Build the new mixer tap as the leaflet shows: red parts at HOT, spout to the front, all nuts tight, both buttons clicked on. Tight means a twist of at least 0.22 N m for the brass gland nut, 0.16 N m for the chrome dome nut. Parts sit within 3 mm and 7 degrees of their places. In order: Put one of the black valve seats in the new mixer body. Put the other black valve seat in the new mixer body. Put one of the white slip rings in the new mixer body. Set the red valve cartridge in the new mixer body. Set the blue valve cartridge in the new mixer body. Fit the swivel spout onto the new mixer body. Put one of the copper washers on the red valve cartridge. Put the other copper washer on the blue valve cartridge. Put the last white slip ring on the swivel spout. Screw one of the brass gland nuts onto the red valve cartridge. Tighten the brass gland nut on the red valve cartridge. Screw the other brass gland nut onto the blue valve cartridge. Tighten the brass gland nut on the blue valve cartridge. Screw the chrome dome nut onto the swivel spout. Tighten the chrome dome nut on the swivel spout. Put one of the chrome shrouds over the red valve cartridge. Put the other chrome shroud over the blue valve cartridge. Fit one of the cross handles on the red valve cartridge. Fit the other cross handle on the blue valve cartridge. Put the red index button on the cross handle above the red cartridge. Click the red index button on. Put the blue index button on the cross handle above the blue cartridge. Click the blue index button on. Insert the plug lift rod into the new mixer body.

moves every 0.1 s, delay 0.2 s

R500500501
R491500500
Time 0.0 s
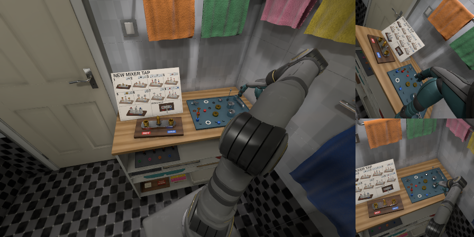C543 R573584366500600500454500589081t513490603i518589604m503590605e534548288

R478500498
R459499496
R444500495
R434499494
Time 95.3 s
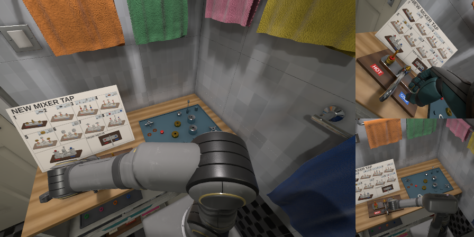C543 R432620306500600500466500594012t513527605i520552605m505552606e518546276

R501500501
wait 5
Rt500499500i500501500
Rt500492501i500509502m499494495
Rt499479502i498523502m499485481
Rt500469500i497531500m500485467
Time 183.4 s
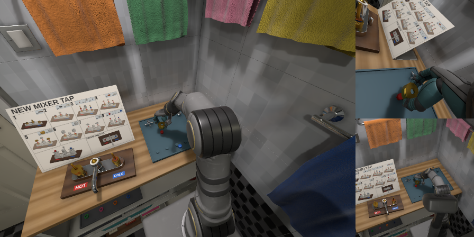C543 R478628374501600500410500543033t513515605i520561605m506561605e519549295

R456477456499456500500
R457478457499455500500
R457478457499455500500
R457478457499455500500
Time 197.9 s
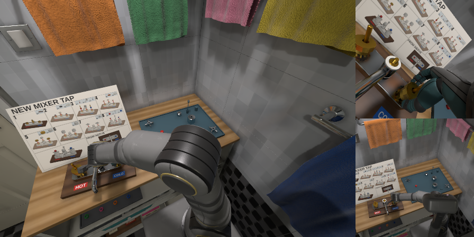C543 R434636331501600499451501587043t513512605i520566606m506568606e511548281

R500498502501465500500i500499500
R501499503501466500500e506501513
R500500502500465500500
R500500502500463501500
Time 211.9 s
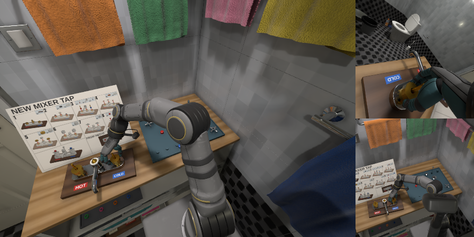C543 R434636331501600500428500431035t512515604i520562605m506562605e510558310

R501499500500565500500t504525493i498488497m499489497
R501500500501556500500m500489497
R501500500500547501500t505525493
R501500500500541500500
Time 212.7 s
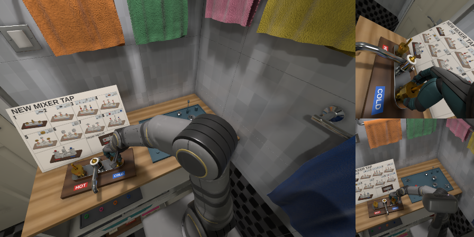C543 R434636331501600499413501549032t512517604i520562605m505561605e514547284

R499500500500540500500
R499500500501549500500e480504491
R499500501501558499500
R499499501502565499500
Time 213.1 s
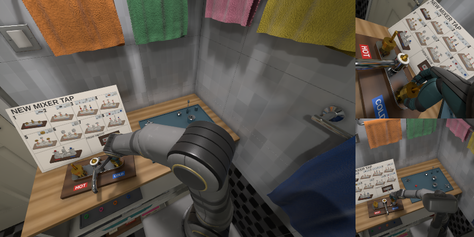C543 R434636331500600498438501579032t511518604i520562605m505562605e511547281

R499499501502569499500
R500500501501571499500
R500500500501562499500t506524493i499487497
R499500500500541499500
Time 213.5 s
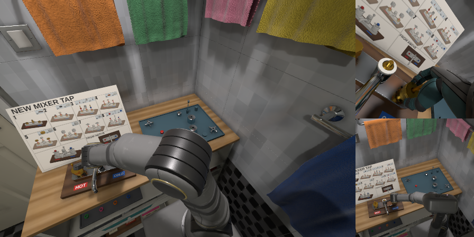C543 R434636331499600499504501600032t511517604i520562605m505561605e498552279

hold
R499499501500507499500
hold
hold
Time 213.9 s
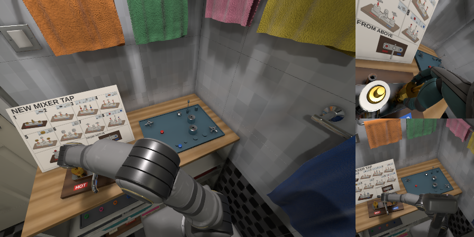C543 R434636331499600500548501588032t512517604i520562605m505561605e490556280

hold
R500500501500500500500
hold
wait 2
R500500501500496499500t504522494i498488498m500490497
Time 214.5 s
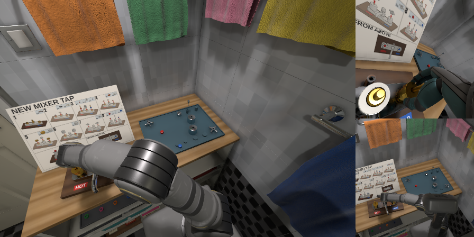C543 R434636331499600500549501587032t513517604i520562605m505561605e490556280

R499499501500490499500t502510498i499495499m500495499
R499499501500472499500t500499500i501500500m500501500
R499499502500455500500i500501500
R499500501500441500500t500499500i500501500m500502500
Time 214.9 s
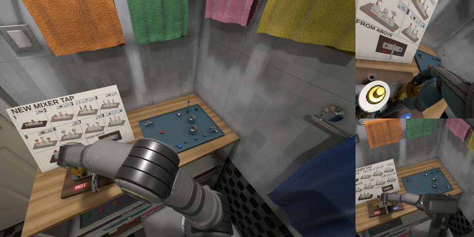C543 R434636331500600500540500591034t513516604i520563605m505562605e492555280

R500500500501435500500t500498500i500502500m500502500
R501500500501435500500t500498500i500503500m500503500
R502499500500438500500t499498500i500501500m500502500
R501499500500446501500t499498500
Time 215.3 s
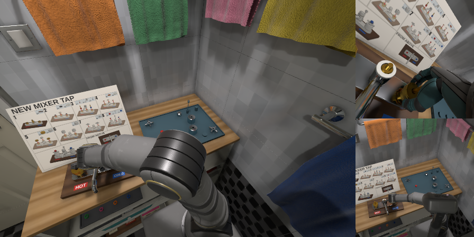C543 R434636331500600500475500597039t513513604i520565605m505565605e505549280

R501498501500455501500t500499500
R500499502501462501500
R501499502501466500500t500501500
R501499502501466500500e507501514
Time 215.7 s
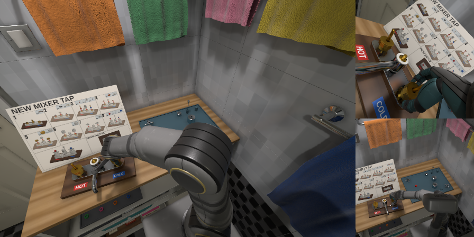C543 R434636331500600499431501573041t513512605i520565605m505566605e511547281

R501499502500465500500
R500499502500464501500
R499498502500461501500e504504525
R499499500500454501500
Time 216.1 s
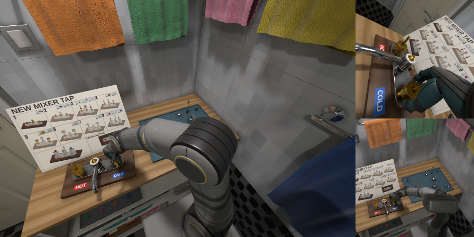C543 R435636331502600500408501539040t513513605i520565605m505566605e514547286

R499498501500445501500
R500499501499437501500
R500499501499433501500
R501500501499433501500i500501500
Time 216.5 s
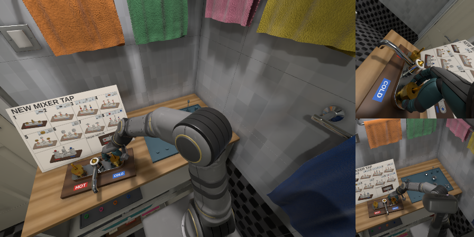C543 R434636331501600500400501493040t513513605i520565605m505566605e514549293

R501500501500435501500
R501500501500452500500
R502500501500472500500
hold
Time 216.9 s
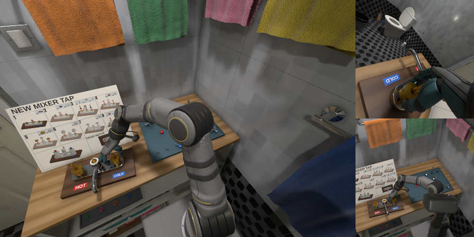C543 R434636331500600500436500423041t513513605i520566605m505566605e508560312

hold
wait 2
R500500501500501500500t500505500i500495500m500495500
R500500500500504500500
R500500500500516500500t500505500i500495500m500495500
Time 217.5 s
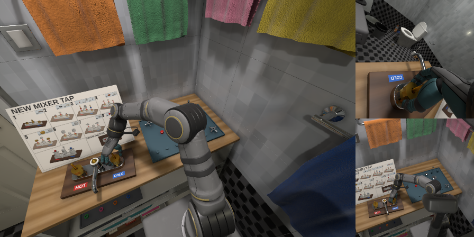C543 R434636331500600500443500418041t513513605i520566605m505566605e507561313

R500499501500530500500i499499499m500498499
R501500501500547500500t501514497i499495499m500494498
R501500501500560500500t502523494i499491498m500490496
R501500501500568500500t503525493i499489498m500489497
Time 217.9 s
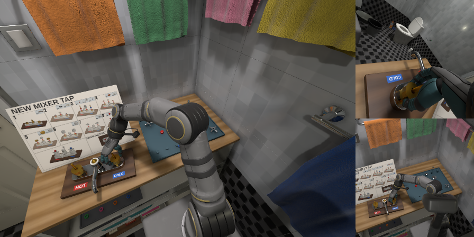C543 R434636331500600500429500430035t512515605i520562605m505563605e510557309

R501500501500569500500t502525493i498488498m500488497
R501499501500561500500
R501500501500552500500m500488496
R501500501500544500500t503524493
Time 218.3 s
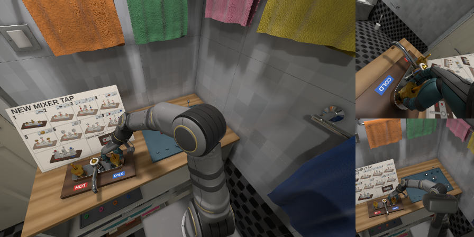C543 R434636331501600500400501495032t512517604i520561605m505562605e514549293

R501500501500540500500
R501500500500537501500
R500500500500535501500e494498482
R500500500500534501500
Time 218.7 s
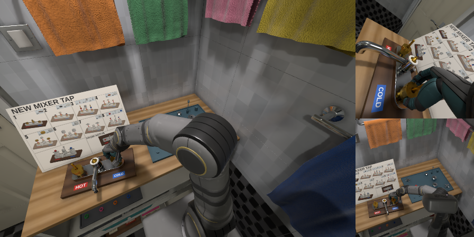C543 R434636331501600500408501539032t513517604i520562605m506562605e514548287

R500500500500535500500
R500500501500544500500
R501500501500553499500e477505492
R501500502501562499500
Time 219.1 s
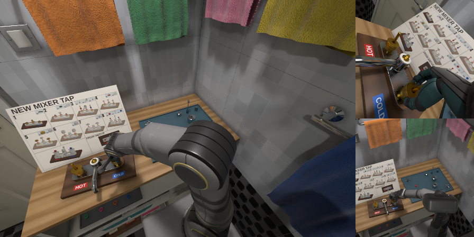C543 R434636331500600499432501574032t512518604i520562605m506563605e512547281

R501499502501567499500
R501499501501571499500
R501500501501571499500
R501500500500555499500
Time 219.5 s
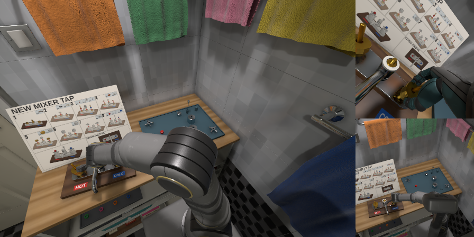C543 R434636331500600499482501598032t512517604i520562605m506563605e504549280

Rt504525492
hold
R501500500500504500500
hold
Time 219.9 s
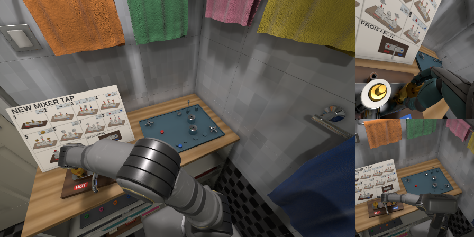C543 R434636331500600500547500588032t513517604i520562605m506562605e491556280

hold
hold
R501499501499497500500t501515497i499492499m499492498
R501499501499490500500t500503500i500499500m500499500
R501499501500473500500t500499500i500501500m500501500
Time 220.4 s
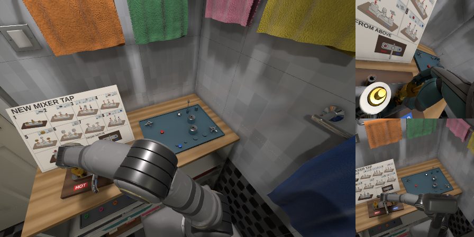C543 R434636331500600501548500588032t514517604i520562605m506562605e490556280

R501500501500455500500t500499500i500501500m501502500
R501500501500441500500t500499500i500502500m500502500
R501500501500436500500t499498500i500503500m500503500
R501499500500436501500i500503500m500502500
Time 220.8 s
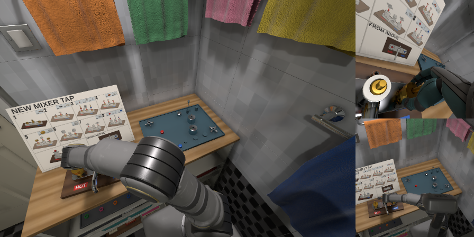C543 R434636331500600500519500598037t514514605i520563606m506564605e499551280

R501499500500438501500t499498499m500501500
R501499500500446501500m500499500
R501499501500455501500t499499500i500499500
R500499501500462501500t499500500i500499500
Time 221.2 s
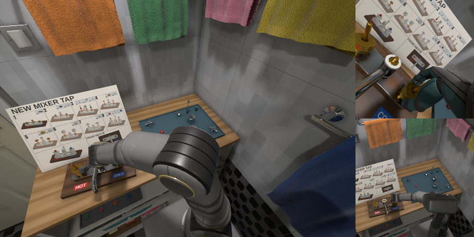C543 R434636331500600499451501587041t514512604i520566606m506566605e510548281

R500499502501466500500
R500499502501466500500e506500514
R500499502501465500500
R500499502500464500500
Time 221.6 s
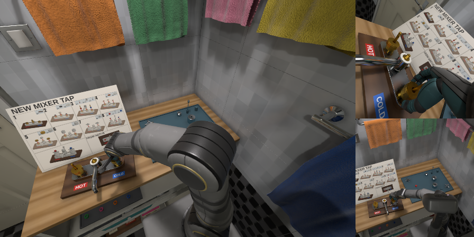C543 R435636331500600499422501562041t513512604i520566606m506565605e513547282

R500498502500462501500e504504524
R499498501500454501500
R500498501499445501500
R500498501499437501500
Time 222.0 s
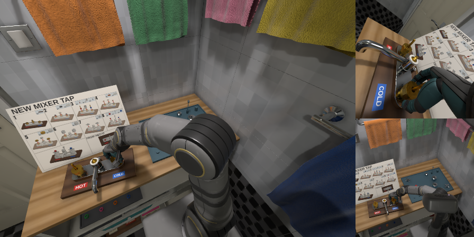C543 R434637331501600500404501528041t513512604i520566606m506565605e514548288

R500499501499434501500
R501500501500433501500t500501500
R501500501500435501500m500501500
R502501501500452500500
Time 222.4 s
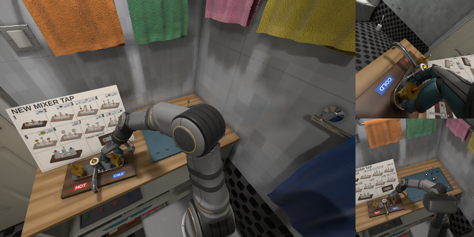C543 R434636331501600500406501466041t513512604i520566606m506565605e512552301

R501501501500472500500
hold
hold
hold
